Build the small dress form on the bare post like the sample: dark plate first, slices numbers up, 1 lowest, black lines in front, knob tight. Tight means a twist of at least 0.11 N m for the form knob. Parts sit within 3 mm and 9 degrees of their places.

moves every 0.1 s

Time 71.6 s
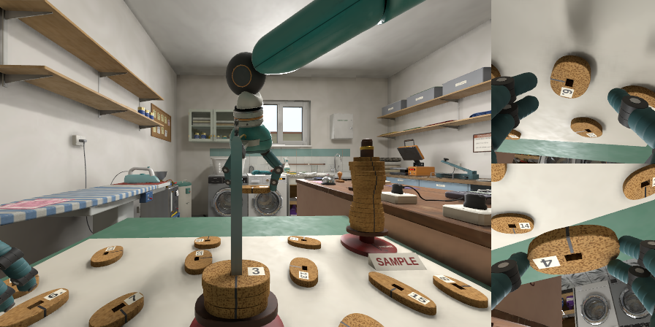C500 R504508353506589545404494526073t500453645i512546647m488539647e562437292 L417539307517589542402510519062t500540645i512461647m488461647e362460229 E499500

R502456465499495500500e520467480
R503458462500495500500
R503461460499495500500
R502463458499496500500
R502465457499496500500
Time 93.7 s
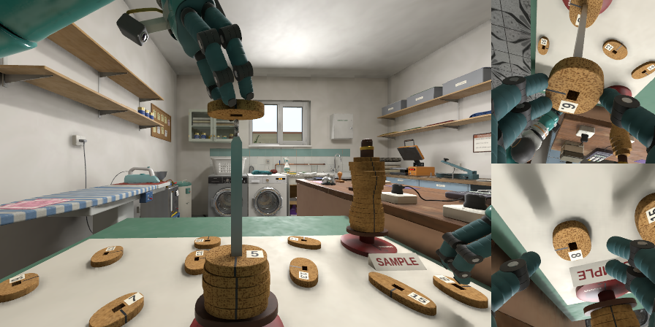C500 R592540317496589546401490512058t500462645i512537646m488537646e635455237 L496478305546589502479509597043t500532645i512471647m488473647e409468292 E499500

L500514500
L500516500
L500518500e494508498
L500520500
L499523500
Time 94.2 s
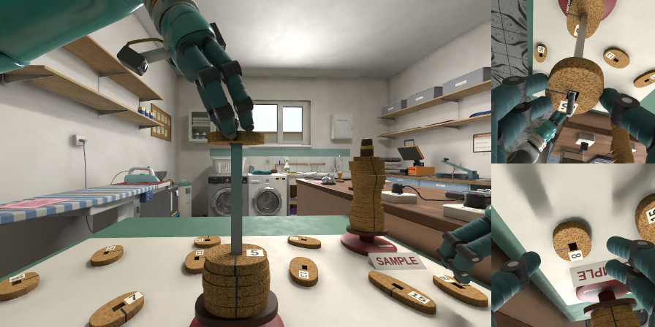C500 R592539317496589546401490512058t500462645i512537646m488537646e635455237 L496487305545589502479509597043t500532645i512471647m488473647e406473291 E499500

L500528500t500492499i500508498m500507498
L500535500
L500540499
L500541499
L500540499
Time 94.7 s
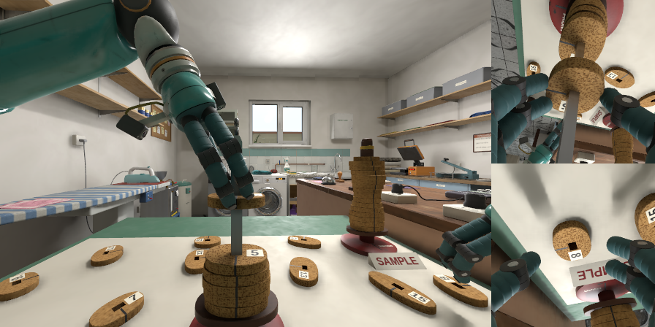C500 R592539317496589546401490512058t500462645i512537646m488537646e635455237 L496508305545589502479509597043t500532645i512471646m488474647e403485289 E499500

L500540500
L500534500
L499525500
L500514500
L500506499
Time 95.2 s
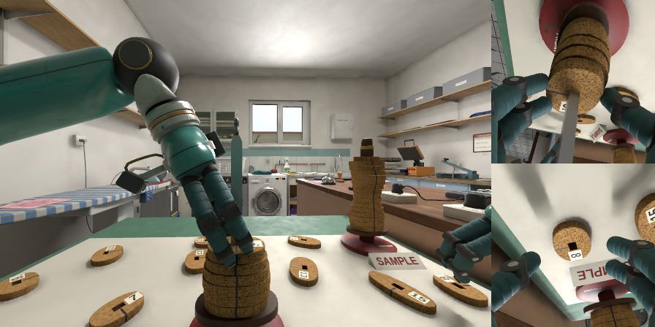C500 R592539317496589546401490512058t500462645i512537646m488537646e635455237 L496522305545589502479509597043t500532645i512472646m488474646e401494286 E499500

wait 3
Lt500493499i500505499m500505499
Lt500498500i500502500m500502500
Lt500501500i500499500m500499500
Lt500502500i500498500m500497500
L500501500t500503500i500497500m500496500
Lt500504500i500496500m500494500
Lt500505500i500494500m500488501
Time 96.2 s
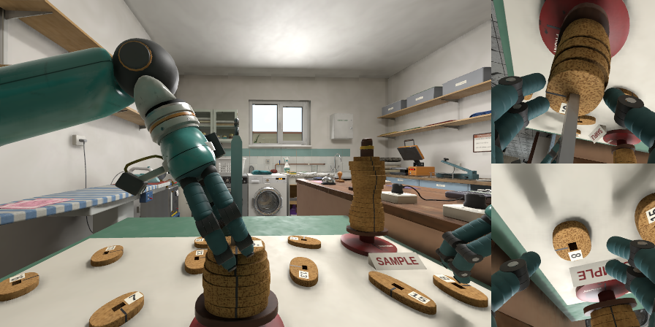C500 R592539317496589546401490512058t500462645i512537646m488537646e635455237 L496522305545589502479509597051t500537646i512467646m488470646e401494285 E499500

Lt500503500m500489500
Lt500501500i500496500m500494500
Lm500499500
hold
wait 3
L498498500
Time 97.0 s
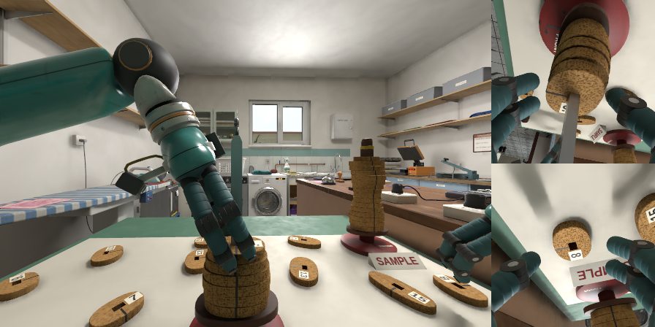C500 R592539317496589546401490512058t500462645i512537646m488537646e635455237 L496522305545589502479509597059t500539646i512463646m488462647e401494285 E499500

L489491500
L478483499500499500500
L465479498499497500500
L454479499499492500500
L448490500500482500500
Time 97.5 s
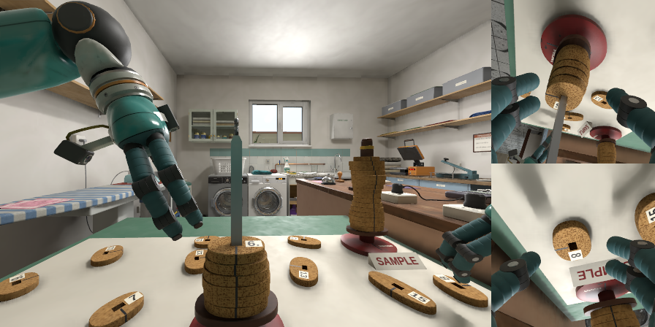C500 R592539317496589546401490512058t500462645i512537646m488537646e635455237 L481514305545589504473509596059t500539646i512463646m488463647e389489278 E499500

L446505502500473500500e454486455
L450519502500468500500
L456528502500467501500
L462538502499468501500
L469544502500469500500
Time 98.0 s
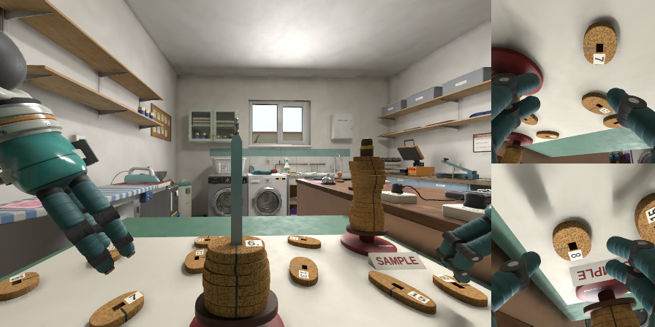C500 R592539317496589546401490512058t500462645i512537646m488537646e635455237 L453527307534589530421510561059t500539646i512463646m488463647e369484255 E499500

L478541501500475500500
L486532500500482500500
L493518500500490500500
L498506500
hold
hold
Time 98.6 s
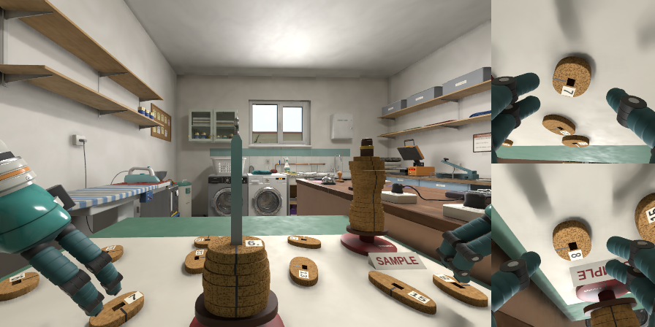C500 R592539317496589546401490512058t500462645i512537646m488537646e635455237 L447539307527589537409510541059t500539646i512463646m488463647e367488249 E499500

L505508507
L510516514
L511520515
L509520512500499500500
L505516507
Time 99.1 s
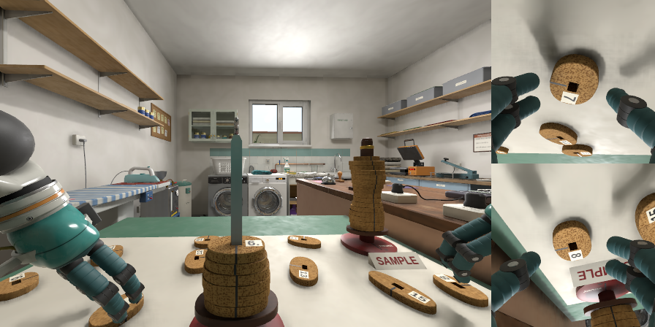C500 R592539317496589546401490512058t500462645i512537646m488537646e635455237 L451546312527589537410510541059t500539646i512463646m488463647e371497254 E499500

L501511502
L500506500
hold
hold
Lt500496500i500504500m500504500
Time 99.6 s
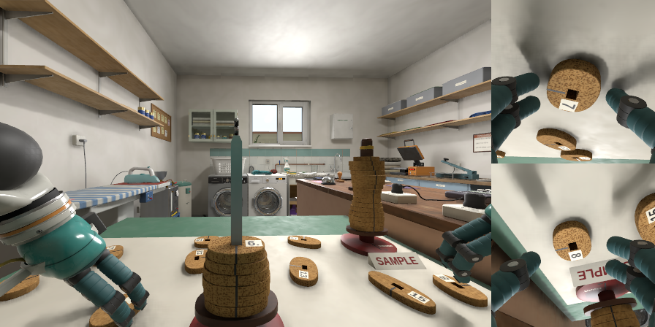C500 R592539317496589546401490512058t500462645i512537646m488537646e635455237 L452549314526589538409509541059t500538645i512463646m488463647e372499255 E499500

Lt500488500i500512500m500512500
Li500512500m500512500
Lt500488500i500510500m500511500
Lt500494500i500505500m500505500
Lt500497499i500501499m500500499
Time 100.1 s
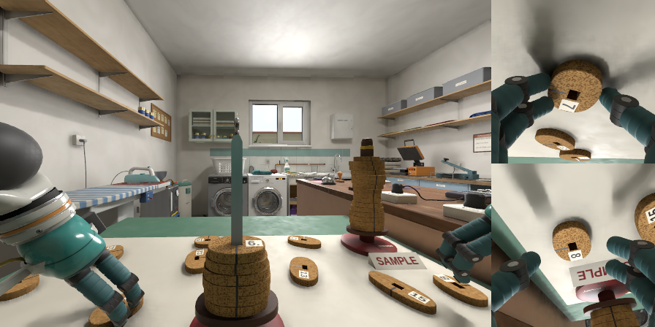C500 R592539317496589546401490512058t500462645i512537646m488537646e635455237 L452549314525589538409509541041t500532646i512473647m488475647e372499255 E499500

Lt500493498i500504499m500502499
Lt500490497i500506498m500504498
R500500500 Lt500489498
Li500507499m500505499
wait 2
L501496499
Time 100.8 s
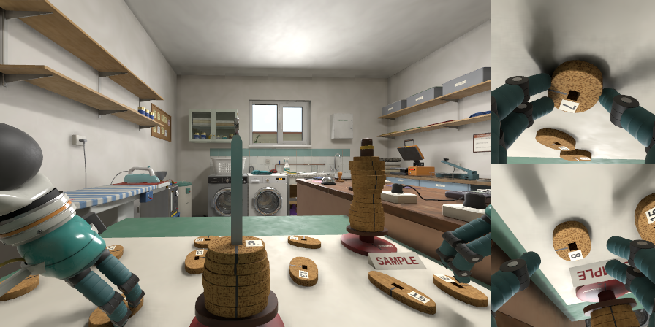C500 R592539317496589546401490512058t500462645i512537646m488537646e635455237 L452549314526589538409509541040t500531645i512473647m488475646e372499255 E499500

L501488499
L504474500500502500500t500492498i500506498
L507462501500505500500t500494499m500504499
L513454502500509500500
L518451502500512500500i500506499
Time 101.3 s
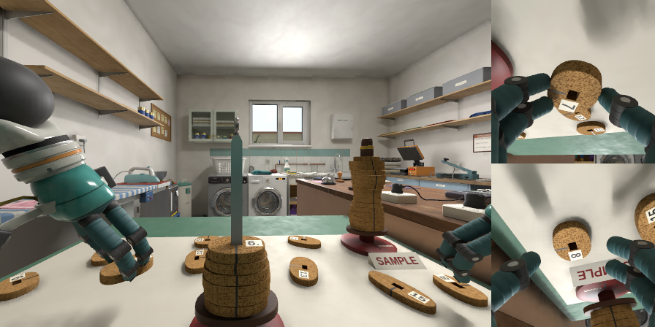C500 R592539317496589546401490512058t500462645i512537646m488537646e635455237 L456530314529589535414509549040t500531646i512473647m488475646e373492259 E499500

L521450502499513500500
L521449502499514500500
L522450503500515500500
L524451503500515500500
L526451503500516500500
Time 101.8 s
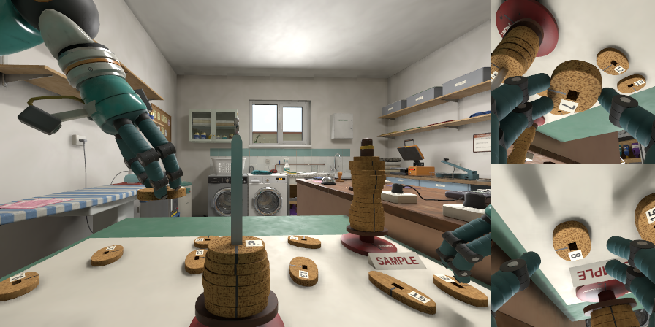C500 R592539317497589546401490512058t500462645i512537646m488537646e635455237 L468505315537589526428509569040t500531646i512473647m488475646e382482273 E499500

L527452503500517500500
L528454504500518500500
L530455504500519500500
L534457504500521500500
L536461504500522499500
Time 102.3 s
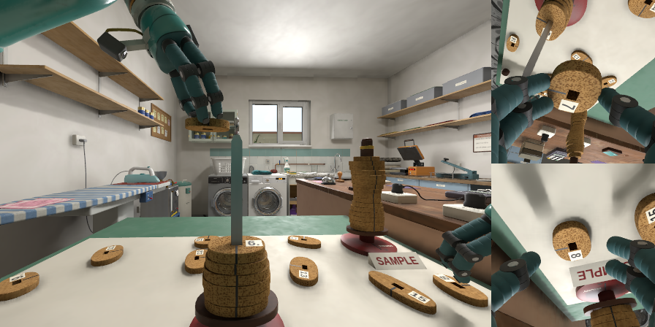C500 R592539317497589546401490512058t500462645i512537646m488537646e635455237 L486478316544589509461510592040t500531646i512473647m488475646e401470288 E499500

L532470503499520499500
L525479502500516500500
L514489501501509500500
hold
hold
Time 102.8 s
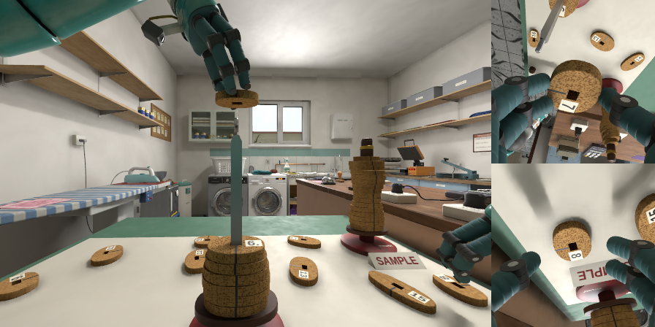C500 R592539317496589546401490512058t500462645i512537646m488537646e635455237 L495470317545589500480510597040t500531646i512473647m488475646e415464294 E499500

hold
hold
hold
L500503488500499500500
L500507476500498500500
L501511474
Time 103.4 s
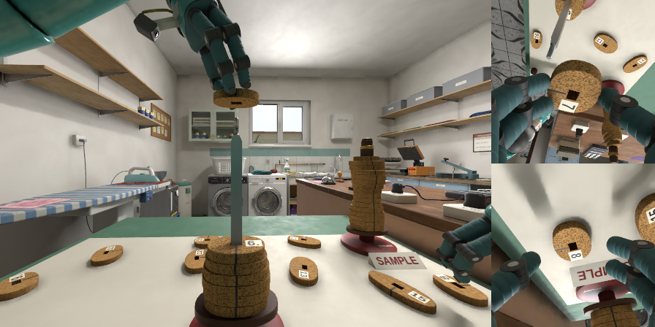C500 R592539317496589546401490512058t500462645i512537646m488537646e635455237 L495471313545589501479509597040t500531646i512473647m488475646e412466293 E499500

L501514478e490506496
L500515487499499500500
L500513496
L500514500
L500513500500501500500
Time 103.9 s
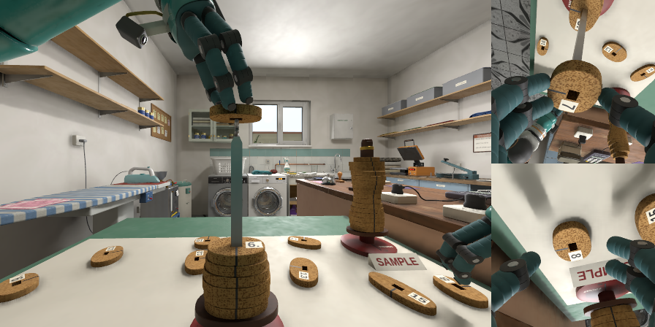C500 R592540317496589546401490512058t500462645i512537646m488537646e635455237 L495479305545589502477510597040t500531646i512473647m488475646e409470292 E499500

L500516499
L500518500
L500520500
L500522500
L500529500
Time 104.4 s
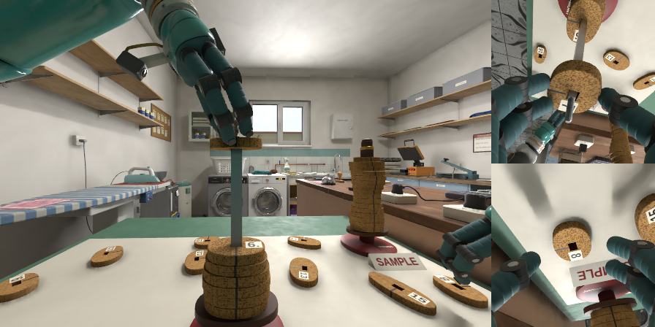C500 R592540317496589546401490512058t500462645i512537646m488537646e635455237 L496490305545589501478510597040t500531646i512473647m488475646e407477291 E499500

L500535500
L500539500
L500540500
L500539499
L500536499
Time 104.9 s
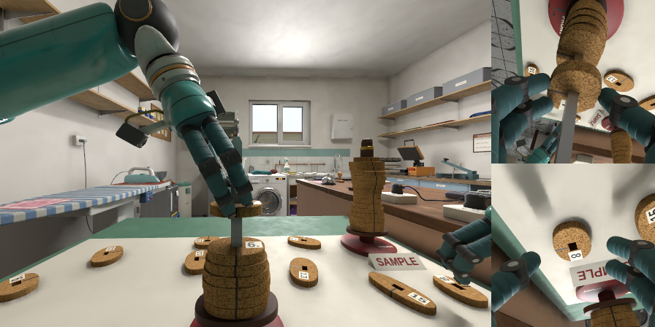C500 R592540317496589546401490512058t500462645i512537646m488537646e635455237 L496509305545589501478510597040t500531646i512473647m488475646e403490288 E499500

L500528500
L500519500
L500509500
hold
Li500507498m500506498
Lt500493498
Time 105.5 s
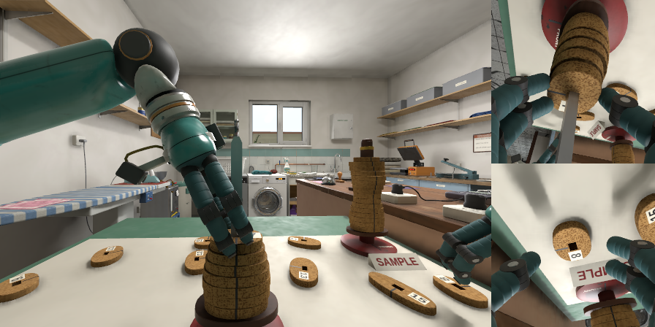C500 R592540317496589546401490512058t500462645i512537646m488537646e635455237 L496519305545589502478510597040t500531646i512473647m488475646e402495286 E499500

R500501502 Lt500494499i500506499m500505499
R500507509500501500500 Lt500498500i500502500m500501500
R500513516500502500500 Lt500501500i500499500m500499500
R501518517 Lt500502500i500497500m500497500
R501519513e493504521 Lt500503500i500496500m500496500
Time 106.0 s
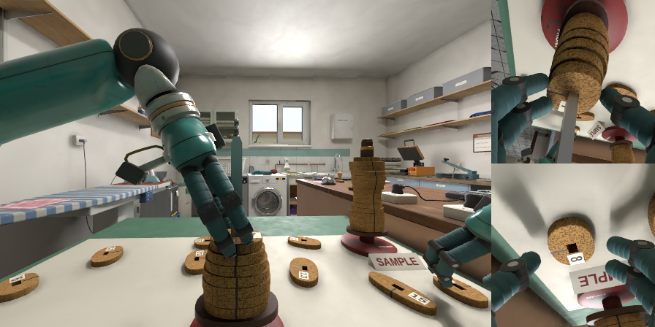C500 R593546323497589545402490514058t500462645i512537646m488537646e634457244 L496519305545589502478510597044t500533646i512470647m488474646e402495286 E499500

R500515507500501500500e495503515 Lt500504500i500496500m500495500
R500509503t500504500i500496500m500496500 L498499500t500504500i500494500m500489501
R500506499t500512500i500488500m500488500 L489491499m500492501
Rt500512500i500488500m500488500 L479483499500499500500t500502500i500496500m500494500
Rt500512500i500489500m500490500 L467479500500497500500t500503500i500496500m500496500
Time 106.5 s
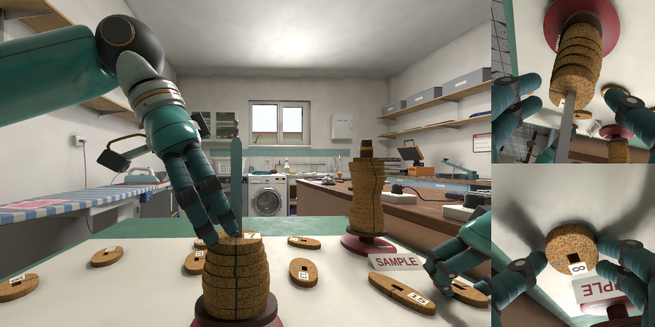C500 R593549324498589546402490515043t500468646i512528647m488528646e633458248 L491516305545589502477509597055t500537646i512465647m488464647e398493284 E499500

Rt500503500i500498500m500499500 L459479500500493500500
Rt500506498i500497499m500499499 L459488503500482500500
Rt500509497i500495498m500497498 L462499506500472500500
L464504507500468501500
Rt500510498i500493498m500495499 L465506507500468501500
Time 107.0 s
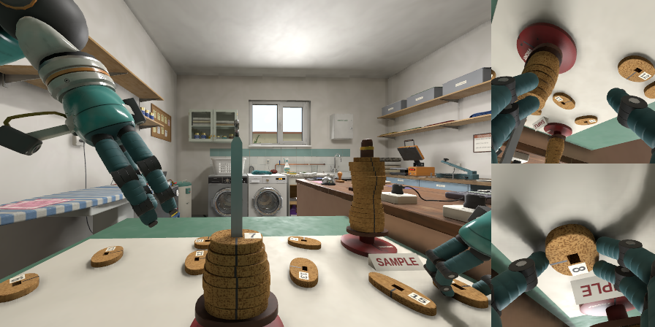C500 R593549324498589546402490515039t500470645i512527646m488525646e633458248 L467511308540589521438509578060t500539646i512462647m488462647e381487271 E499500

L465507507500468500500
Rm500494499 L465508507500467500500e480488475
Rt500509498 L465510507500467501500
L466511507500467501500
L466512508501467501500
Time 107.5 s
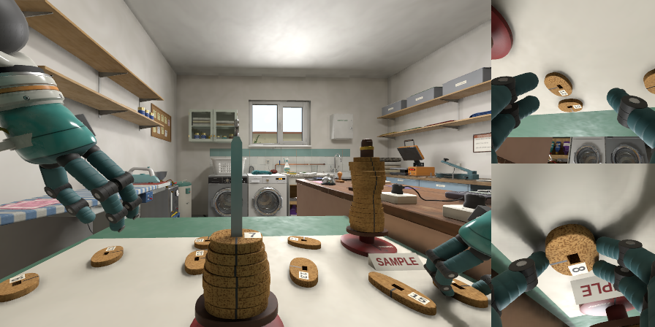C500 R593549324498589546402490515039t500470645i512527646m488525646e633458248 L448517312520589541404509527060t500539646i512462647m488462647e371481258 E499500

L465513508501467501500
L465514508500467500500
L465515508500467500500
L465517508500467501500
L466518509500467501500
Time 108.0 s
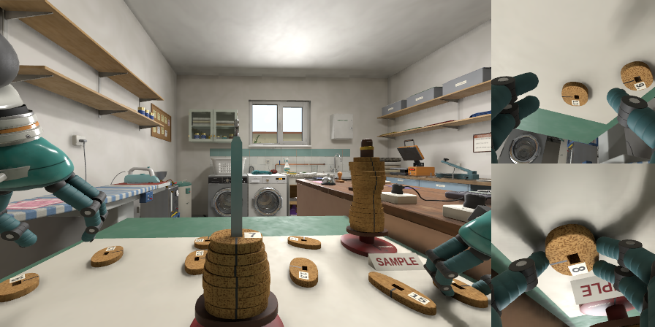C500 R593549324498589546402490515039t500470645i512527646m488525646e633458248 L427525317492589544407509465060t500539646i512462647m488462647e368482253 E499500

L466519509500467500500
L466520509501468500500
L465521509501468501500
L467521509500468501500
L472519507500473500500
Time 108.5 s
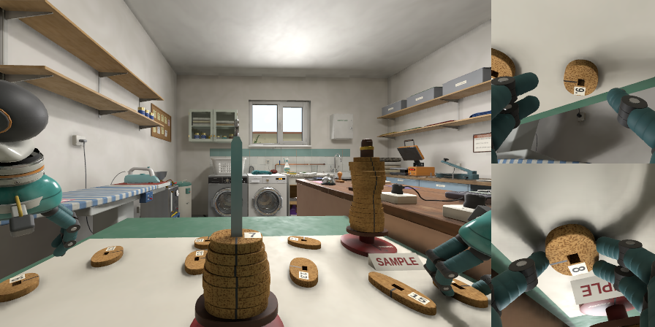C500 R593549324498589546402490515039t500470645i512527646m488525646e633458248 L408536321468589532443509418060t500539646i512462647m488462647e370488254 E499500

L479515505500480500500
L488508503500489501500
hold
hold
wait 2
R500500500
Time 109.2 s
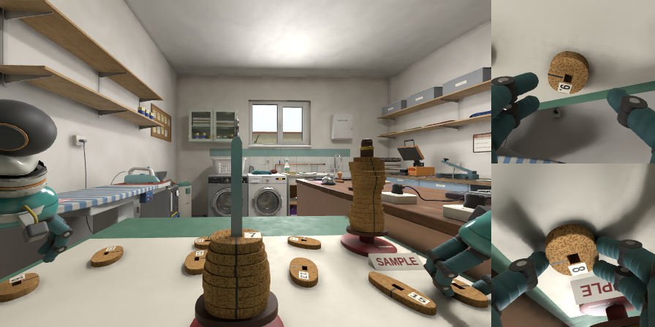C500 R593549324498589546402490515039t500470645i512527646m488525646e633458248 L404539322463589527455509411060t500539646i512462647m488462647e370491255 E499500

R500494500
R498485500
R490471499500504500500
R479461498500509499500
R469456498500514499500
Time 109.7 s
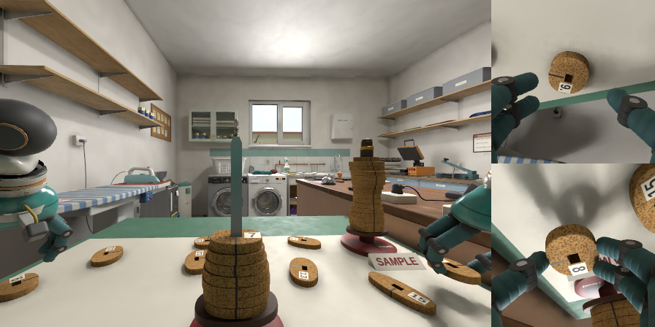C500 R588538324501589546403490521039t500471645i512527646m488525646e633455247 L404539322463589528455509411060t500539646i512462647m488462647e370491255 E499500

R461456498500518500500
R458456498500520500500e479484534
R457456497500520499500
R456457497500520499500
R454459497500521499500
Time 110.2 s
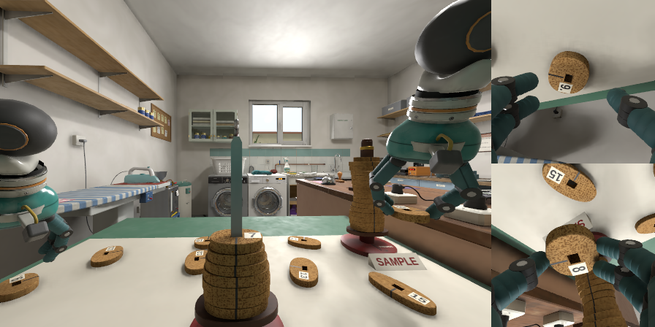C500 R568516322515589543415490551039t500471645i512527646m488525646e621447264 L404539322463589527455509411060t500539646i512462647m488462647e370491255 E499500

R454460498500521499500
R453461497500522500500e448476535
R451463497501523500500e444473529
R450464497501523500500e440475524
R449466497500523500500e437478519
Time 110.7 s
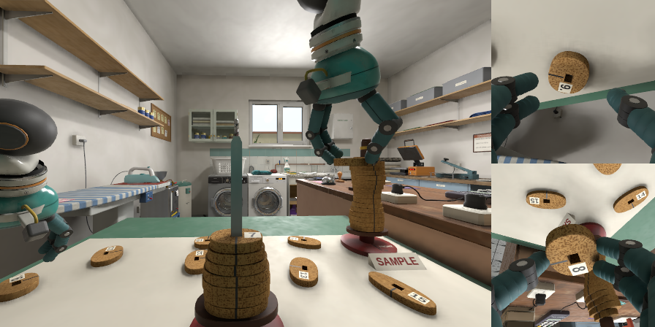C500 R539492320533589532446490584039t500471645i512527646m488525646e592433282 L404539322463589527455509411060t500539646i512462647m488462647e371491255 E499500

R448469497500523500500e434474509
R447471497501524499500e429469498
R446472497501525499500e429476494
R444473497502525500500e430489495
R445478497501525501500e431497492
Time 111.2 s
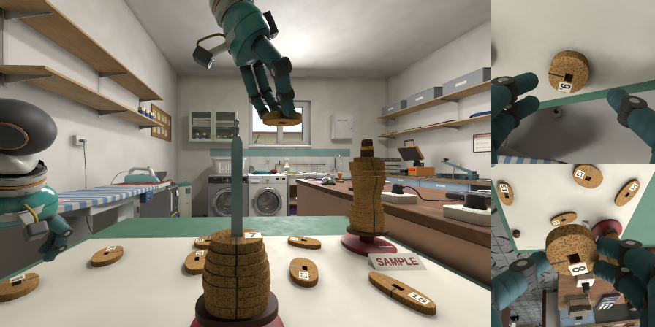C500 R510476317544589513489490599039t500471645i512527646m488525646e553422283 L404539322463589528455509411060t500539646i512462647m488462647e371491255 E499500

R453484498501521501500e439500488
R463488498502516500500e451505489
R480493499501509500500
hold
R501500501
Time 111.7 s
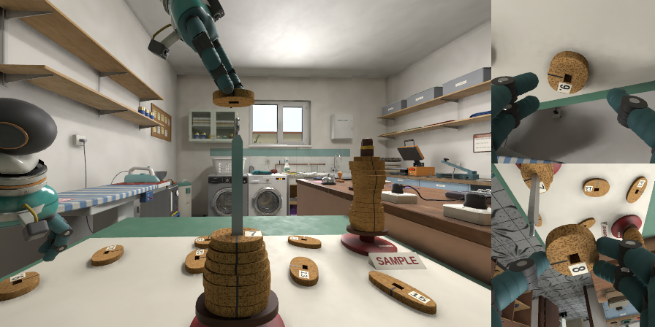C500 R493470316545589502515490598039t500471645i512527646m488525646e532423279 L404539322464589527455509411060t500539646i512462647m488462647e371491255 E499500

hold
R500501498
R502503488
R504507478500501500500
R505511475
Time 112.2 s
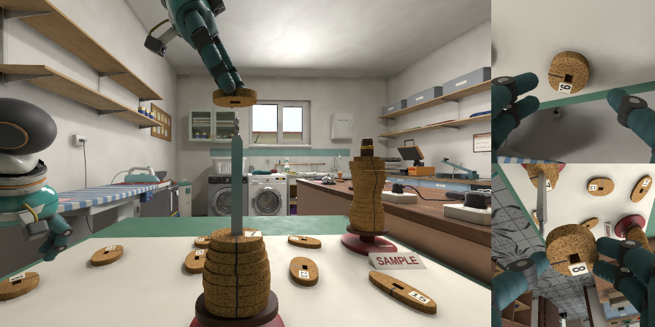C500 R494471312545589503514490598039t500471645i512527646m488525646e536421279 L404539322464589527455509411060t500539646i512462647m488462647e370491255 E499500

R504514478
R502514487
R500514495
R500513499e500501501
R500513500
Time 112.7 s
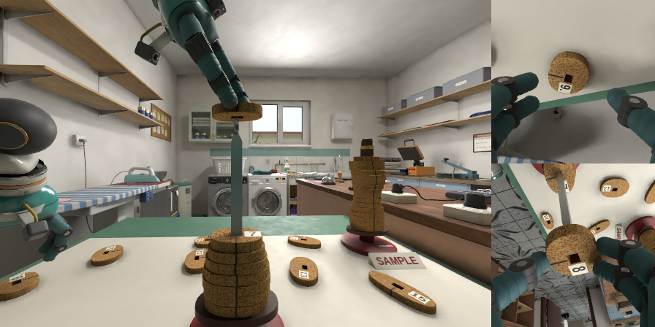C500 R495479305546589502515490598039t500471645i512527646m488525646e539420279 L404539322464589527455509411060t500539646i512462647m488462647e370491255 E499500

R500515500
R501519501
R501518501
R500519500
R500525500
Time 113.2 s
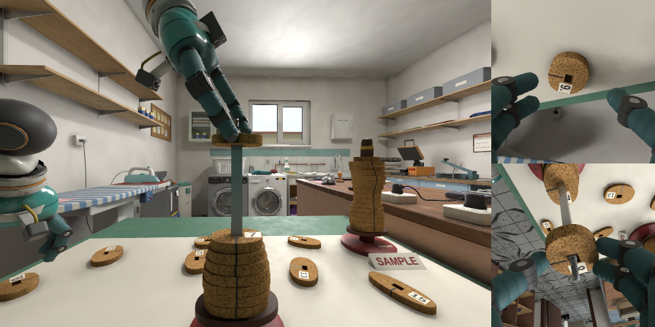C500 R495488305545589502515490598039t500471645i512527646m488525646e539424282 L404539322464589527455509411060t500539646i512462647m488462647e370491255 E499500

R501533500
R501537500e497513508
R501538500e495513507
R501538500
R501537500
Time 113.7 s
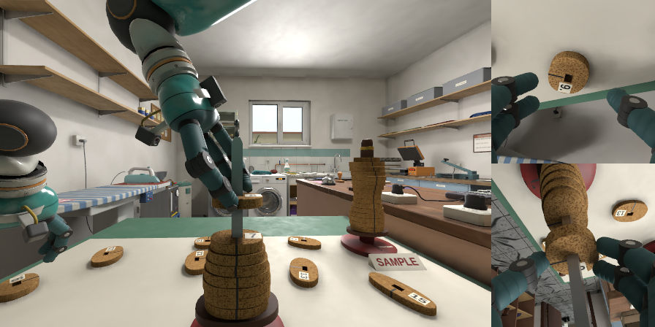C500 R495509305546589502516490598039t500471645i512527646m488525646e537432287 L404539322464589527455509411060t500539646i512462647m488462647e371491255 E499500

R501528500
R501518500
R501509500
hold
hold
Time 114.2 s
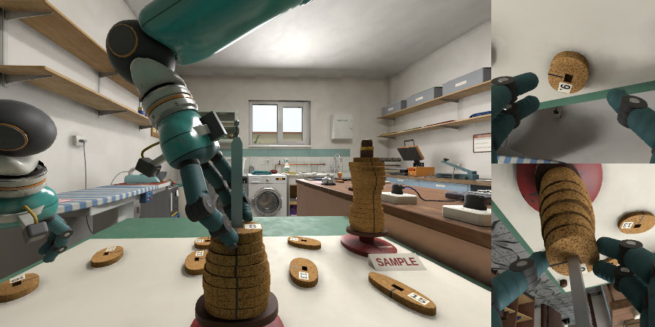C500 R495517305546589502516490598038t500471645i512528646m488525646e535436289 L404539322464589528455509411060t500539646i512462647m488462647e370491255 E499500

hold
Rt500506499i500494499m500495499 L494508506
Rt500502500i500498500m500498500 L489516512500501500500
Rt500499500i500501500m500501500 L488520512500502500500
Rt500498500i500502500m500503500 L490520510
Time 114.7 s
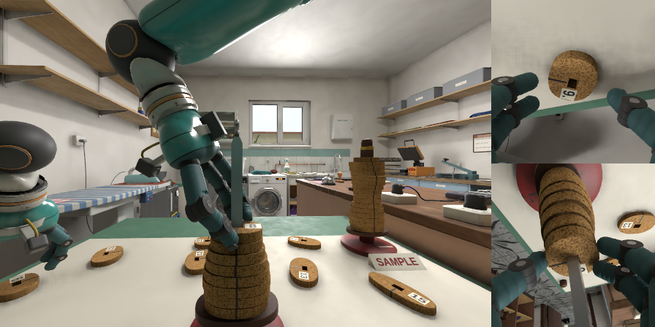C500 R495517305546589502516489598040t500470645i512528646m488525646e535436289 L400545326464589528454509412060t500539646i512462647m488462647e371493255 E499500

Rt500497500i500503500m500504501 L494517505
R498500500t500496500i500504500m500506501 L499511502t500496500i500504500m500504500
R489493500t500496500i500505500m500511501 L501505500t500488500i500512500m500512500
R479483500m500511501 L501503500i500512500m500512500
R474474501t500490500i500511500m500514500 Lt500488500i500510500m500507500
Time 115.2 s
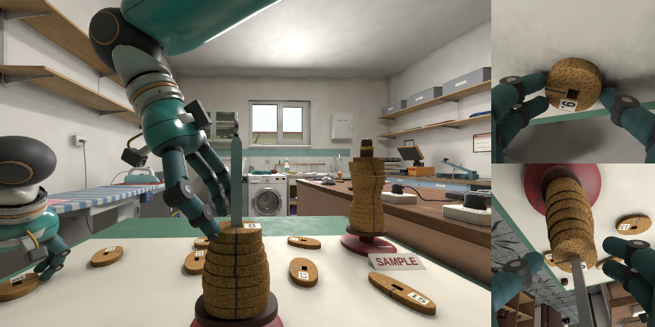C500 R489512305546589502516490598054t500464645i512534646m488536646e532436287 L399549327464589528453509412044t500531646i512469647m488472647e371495255 E499500

R480469502t500482500i500518500m500518500e485490488 L500503500500500499500t500494500i500506500m500506500
R506466504500501500500t500481500i500519500m500517500 Lt500497499i500503499m500502499
R534465507500502500500 Lt500494498i500506498m500504498
R548465509500502500500 Lt500491498i500509498m500506498
R550467509499502500500
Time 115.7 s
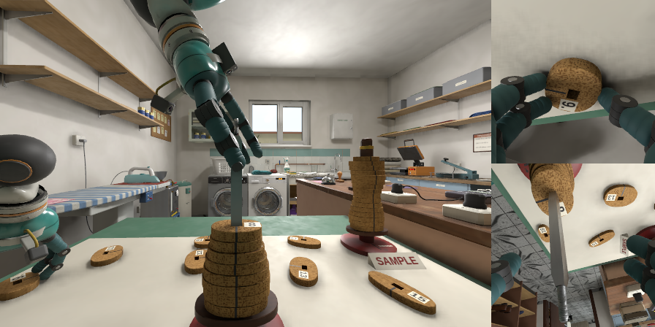C500 R501493308545589501518490598093t500444645i512554646m488554646e541426285 L399549328464589528454509412042t500530646i512470647m488474646e371495254 E499500

R549468508499502500500m500501500e546480494 Lt500490498
R550469509499502499500e544481490 Lm500506499
R551470509499502499500
R552472509499503500500
R553475509500503500500
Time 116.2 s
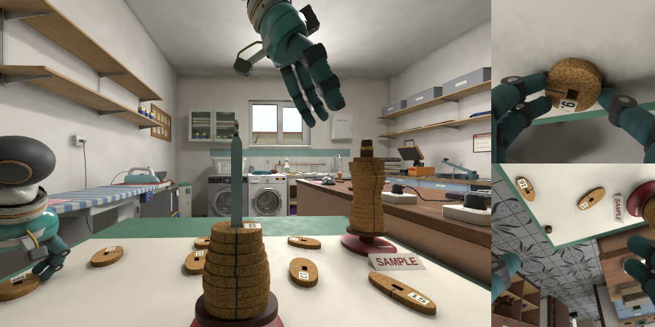C500 R530477312544590498522491597094t500444645i512555646m488554646e567418280 L399550328464589528453509412042t500530645i512470647m488473647e371495254 E499500

R554477509500503499500
R554480510499503499500e538498486
R555485510499503499500e536500485
R557491510499503499500e537505486
R558498510499503500500e536509488
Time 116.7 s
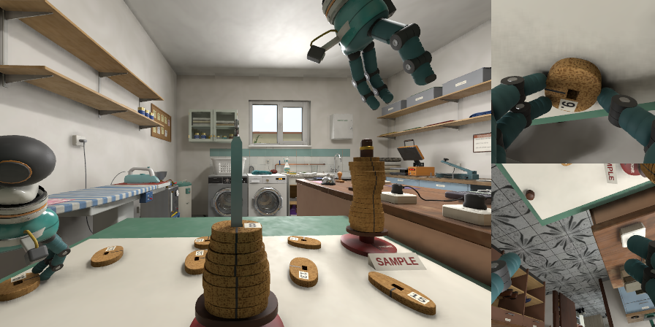C500 R561469317545589495527492596094t500444645i512555646m488554646e589419273 L399549328464589528453509412042t500530645i512470647m488473647e371495254 E499500

R556507510499503500500e534512489
R554517509500504499500e531515491
R549529508500504499500e528518493
R542538507499504500500e524519495
R534546506499503500500
